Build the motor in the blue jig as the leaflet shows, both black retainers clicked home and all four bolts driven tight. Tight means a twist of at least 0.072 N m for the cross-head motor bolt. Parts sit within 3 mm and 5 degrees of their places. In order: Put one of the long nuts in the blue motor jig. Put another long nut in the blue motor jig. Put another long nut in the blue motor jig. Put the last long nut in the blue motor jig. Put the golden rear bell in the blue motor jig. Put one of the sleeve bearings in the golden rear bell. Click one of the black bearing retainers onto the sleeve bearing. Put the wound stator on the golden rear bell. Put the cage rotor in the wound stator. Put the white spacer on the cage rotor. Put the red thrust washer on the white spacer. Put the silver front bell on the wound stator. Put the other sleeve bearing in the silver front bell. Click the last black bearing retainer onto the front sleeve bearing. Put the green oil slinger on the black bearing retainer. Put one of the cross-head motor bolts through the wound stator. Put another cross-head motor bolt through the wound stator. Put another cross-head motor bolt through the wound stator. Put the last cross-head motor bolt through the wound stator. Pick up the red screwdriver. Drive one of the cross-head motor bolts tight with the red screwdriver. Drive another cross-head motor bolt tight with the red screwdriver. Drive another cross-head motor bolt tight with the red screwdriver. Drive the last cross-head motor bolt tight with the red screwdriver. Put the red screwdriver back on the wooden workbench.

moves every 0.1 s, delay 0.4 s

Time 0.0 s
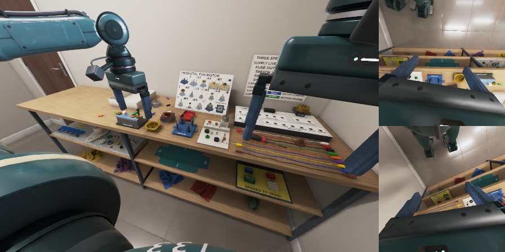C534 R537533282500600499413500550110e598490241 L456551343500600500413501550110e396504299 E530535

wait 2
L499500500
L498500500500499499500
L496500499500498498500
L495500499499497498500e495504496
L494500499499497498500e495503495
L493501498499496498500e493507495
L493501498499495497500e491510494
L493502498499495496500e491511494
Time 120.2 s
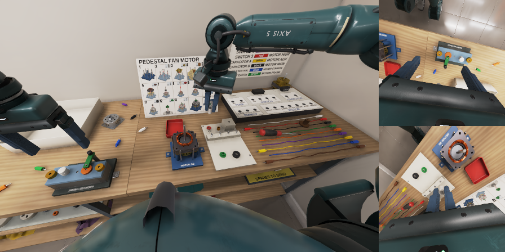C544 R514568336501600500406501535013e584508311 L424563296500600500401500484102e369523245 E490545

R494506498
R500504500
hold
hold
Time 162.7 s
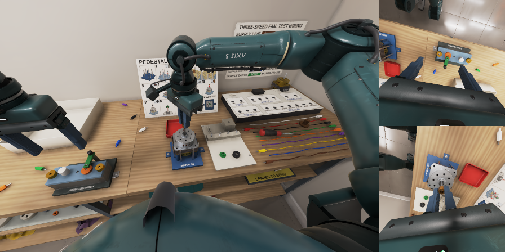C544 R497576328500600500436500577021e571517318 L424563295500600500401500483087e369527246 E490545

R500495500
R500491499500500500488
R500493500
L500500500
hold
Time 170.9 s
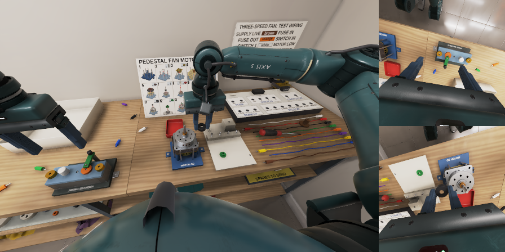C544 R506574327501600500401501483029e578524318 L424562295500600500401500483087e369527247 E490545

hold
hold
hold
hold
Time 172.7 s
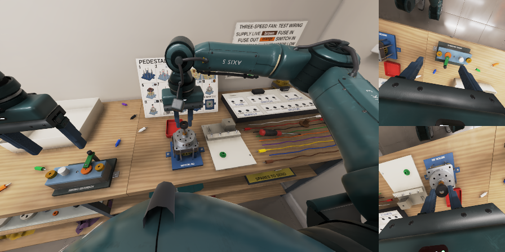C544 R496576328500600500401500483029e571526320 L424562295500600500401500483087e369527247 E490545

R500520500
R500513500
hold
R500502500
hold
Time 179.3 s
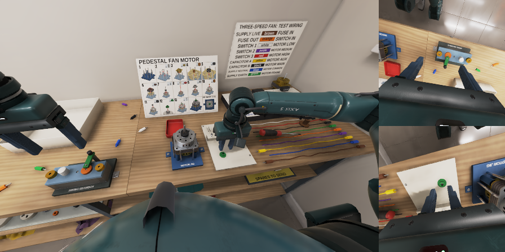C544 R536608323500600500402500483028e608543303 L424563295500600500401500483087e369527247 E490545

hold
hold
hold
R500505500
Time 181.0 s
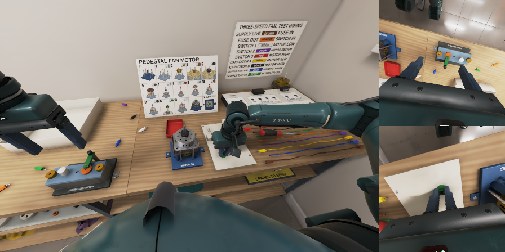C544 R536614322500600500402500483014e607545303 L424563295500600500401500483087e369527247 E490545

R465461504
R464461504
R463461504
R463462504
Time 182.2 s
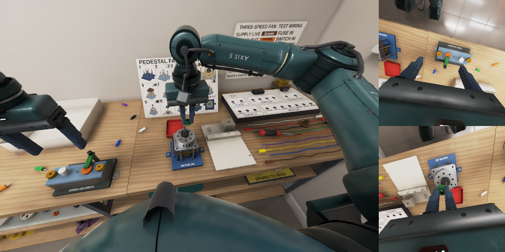C544 R497571327501600500402501483014e571525320 L424563295500600500401500483087e369527247 E490545

hold
hold
hold
R500502500
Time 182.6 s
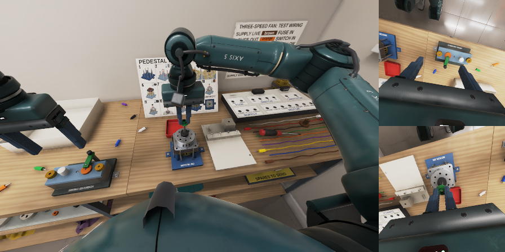C544 R496573327500600500401500483014e570526321 L424562295500600500401500483087e369527247 E490545

R500504500
R500505500
R500505500
R500504500
R500503500
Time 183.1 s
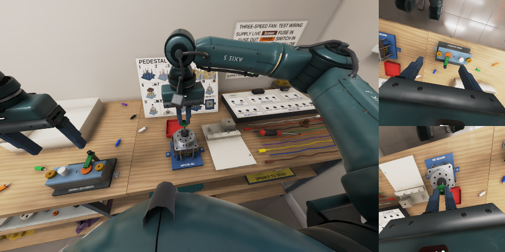C544 R496574327501600500402501483014e570526321 L424562295500600500401500483087e369527247 E490545

R500503500
R500503500
R500502500
hold
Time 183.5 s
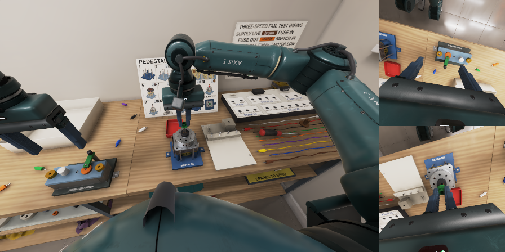C544 R496575327500600500402500483014e571527321 L424562295500600500401500483087e369527247 E490545

hold
R500503500
R500507500
R500510500
R500512500
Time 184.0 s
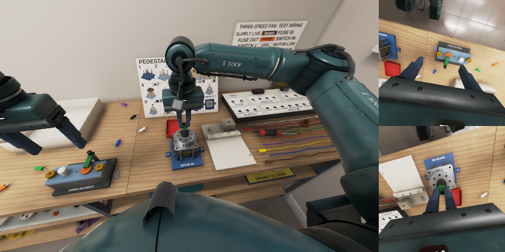C544 R496576327500600500402500483014e571528321 L424562295500600500401500483087e369527247 E490545

R500512500
R500511500
R500509500
R500506500
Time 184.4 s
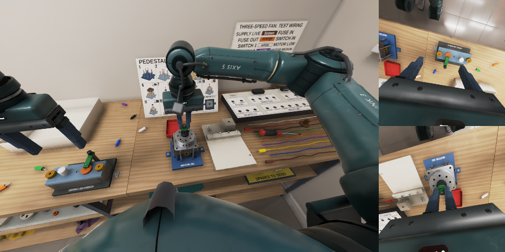C544 R496579327501600500402501483014e571530321 L424562295500600500401500483087e369527247 E490545

R500503500
hold
hold
R500501501
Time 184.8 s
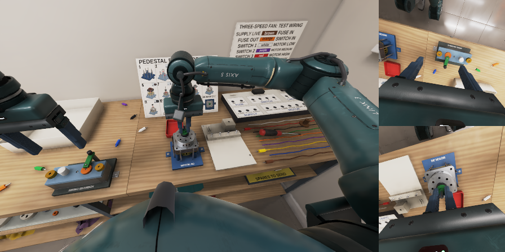C544 R496584327500600500402500483014e571531321 L424562295500600500401500483087e369527247 E490545

R500500501500500500510
R500500501500500500508
hold
hold
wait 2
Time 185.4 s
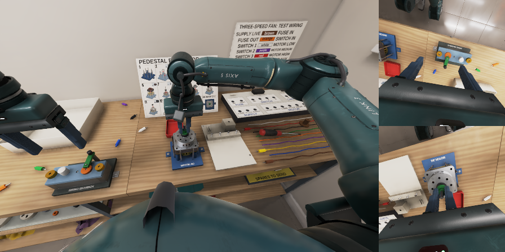C544 R496584327500600500402500483023e571531321 L424562295500600500401500483087e369527247 E490545

R501483500
R503468501500498500500
R512466507500493500500
R524475514500488500500
R534491520500484500500
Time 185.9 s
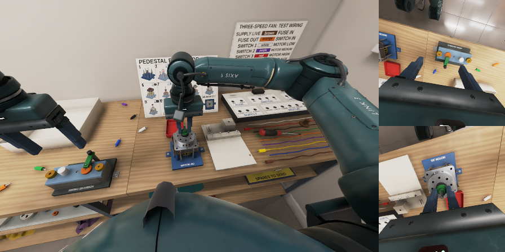C544 R496581327500600500402500483022e571530321 L424562295500600500401500483087e369527246 E490545

R539507523500481500500
R540516524500479500500
R539518523500479499500
R532527518500484499500
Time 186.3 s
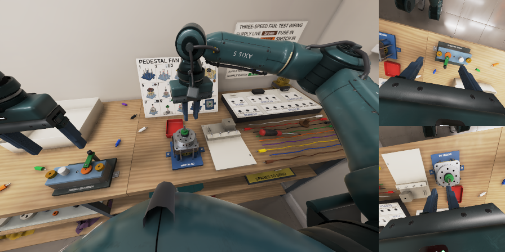C544 R506571333500600500406500467022e579527319 L424562295500600500401500483087e369527247 E490545

R523538513500489500500e516514493
R514546508500493500500
R507548505500496500500
R503544502
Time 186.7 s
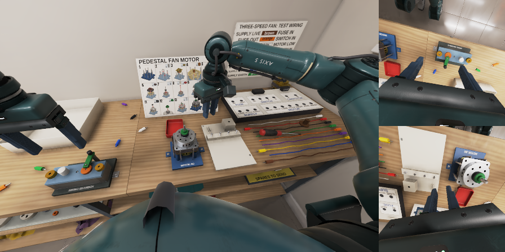C544 R522579342500600500419500441022e591533314 L424562295500600500401500483087e369527247 E490545

R501536501
R500523500
R500511500
R500503500
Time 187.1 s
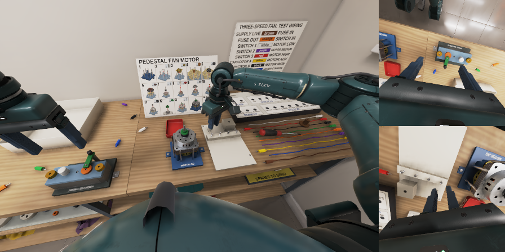C544 R526599345500600499424499436022e594541313 L424563295500600500401500483087e369527247 E490545

hold
hold
hold
hold
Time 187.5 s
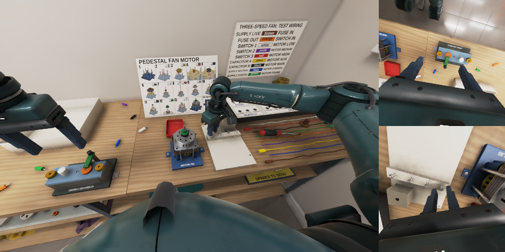C544 R526606345500600500423500436022e594544313 L424563295500600500401500483087e369527247 E490545

R500505500
R500509501500500500492
R500507501
hold
R500500499500500500494
hold
R500500500500500500497
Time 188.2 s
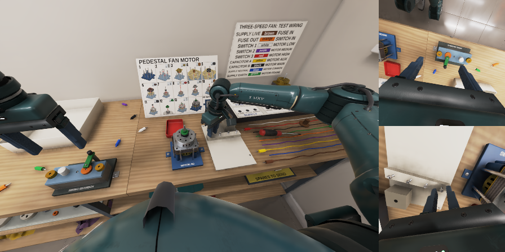C544 R526608345500600500423500436018e593545313 L424562295500600500401500483087e369527247 E490545

hold
R500500500500500500497
hold
hold
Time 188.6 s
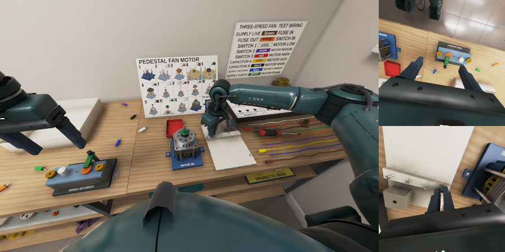C544 R526608345500600500423500436008e594545313 L424562295500600500401500483087e369527247 E490545

R500484500
R498467500
R491456498500498500500
R482455495500496500500
R470462492500494500500
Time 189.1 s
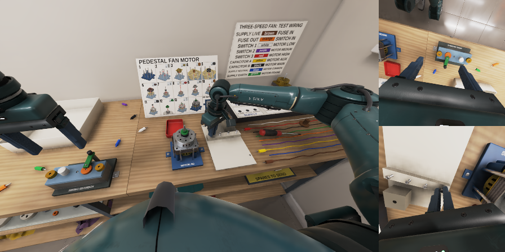C544 R526606345500600500423500436007e594544313 L424563295500600500401500483087e369527246 E490545

R461470489500493500500
R457474488500492499500
R456474488500492500500
R456474488500491500500e460484509
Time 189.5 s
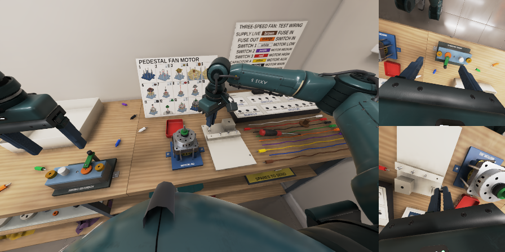C544 R518588343500600500427500432007e588537316 L424562295500600500401500483087e369527247 E490545

R457479488500491500500e461483506
R461496490500493500500e466493504
R469516492500495500500e474507503
R483529496500497500500
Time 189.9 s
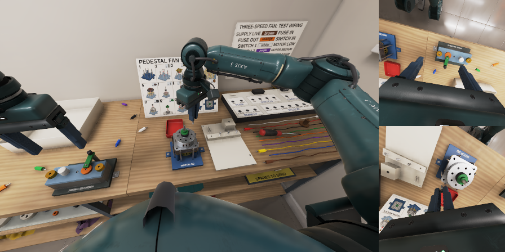C544 R499576338500600500436500423007e572530321 L424562295500600500401500483087e369527247 E490545

R494531499
R500523500
R500512500
hold
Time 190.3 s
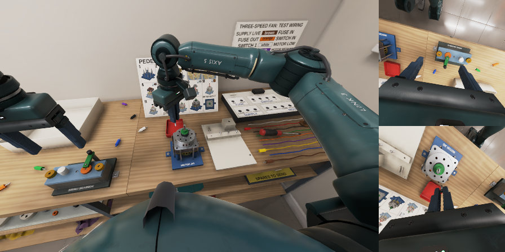C544 R486580334501600500443501418007e560530322 L424562295500600500401500483087e369526247 E490545

R500501500
hold
hold
hold
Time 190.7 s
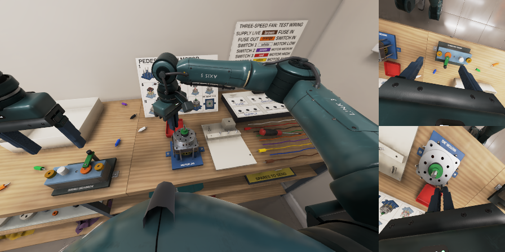C544 R486586334501600500443500418007e560534323 L424562295500600500401500483087e369526247 E490545

R500501500
R501503500
R501504500
R500504500
R500504500
R500505500
R500505500
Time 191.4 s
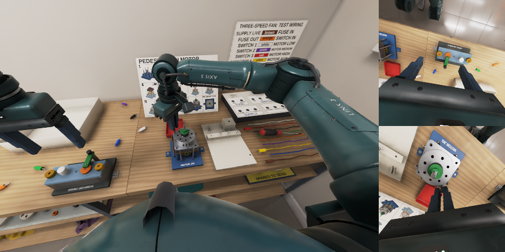C544 R486587334501600500443501418007e560534323 L424562295500600500401500483087e369526247 E490545

R500505500
R500505500
R500506500
R500506500
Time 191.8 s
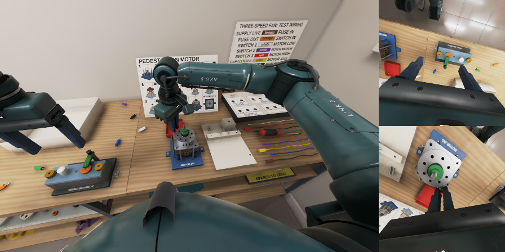C544 R486589334500600500443500418007e560536323 L424562295500600500401500483087e369526247 E490545

R500505500
R500505500
R500506500
R501505500
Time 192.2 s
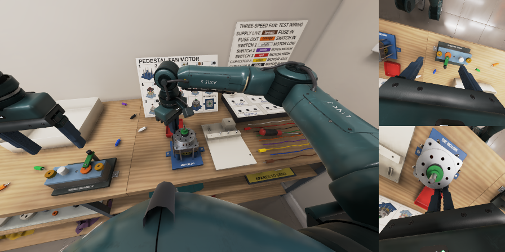C544 R486591334500600500443500418007e560537323 L424562295500600500401500483087e369526247 E490545

hold
hold
hold
R500500499500500500507
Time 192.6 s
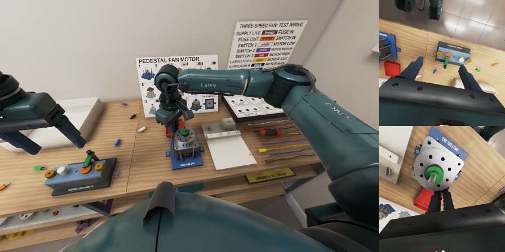C544 R486594334500600500443500418008e560538323 L424562295500600500401500483087e369526247 E490545

hold
hold
hold
hold
hold
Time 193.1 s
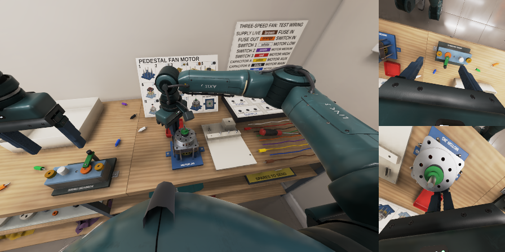C544 R486594334500600500443500418013e561538323 L424562295500600500401500483087e369526247 E490545

R501482501
R502463501
R505451501500502500500
R511451502500504500506
R524459506500507500500
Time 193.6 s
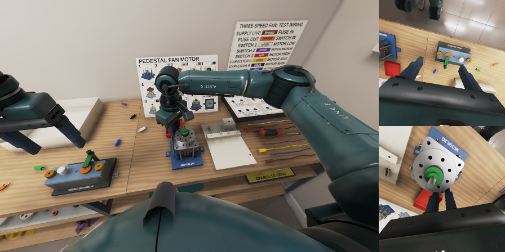C544 R487591334500600500443500418014e561537323 L424562295500600500401500483087e369526247 E490545

R537471509499511500500
R546485511499514500500
R550496513500515500500
R552500513500515500500
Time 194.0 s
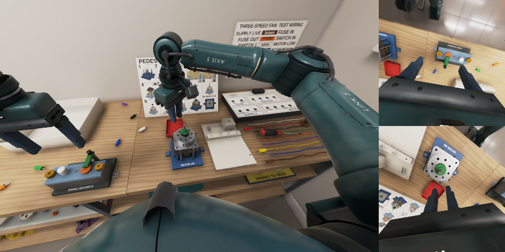C544 R492571336500600501438501422020e565527322 L424562295500600500401501483087e369526247 E490545

R552502513500516500500e541501485
R550507513500515500500
R545515512500513499500
R533531509500510499500
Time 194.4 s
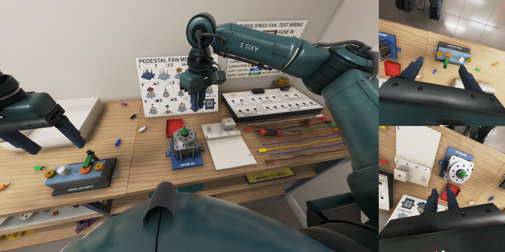C544 R513567341500600500422500437020e583527317 L424562295500600500401501483087e369526247 E490545

R520545505500507500500
R512552503
R507552502500502500500
R503549501
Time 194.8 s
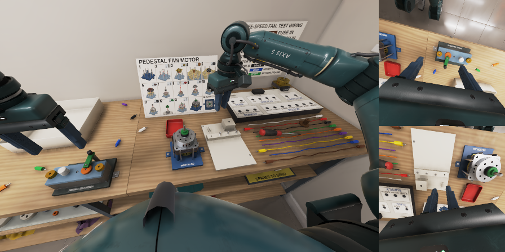C544 R532575346500600500411500454020e597531311 L424562295500600500401500483087e369527247 E490545

R501543501
R501529500
R500513500
R500504500
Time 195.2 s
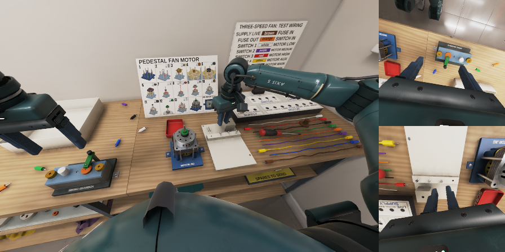C544 R536598347500600500410500457020e601541309 L424562295500600500401500483087e369527247 E490545

hold
R500500500
hold
hold
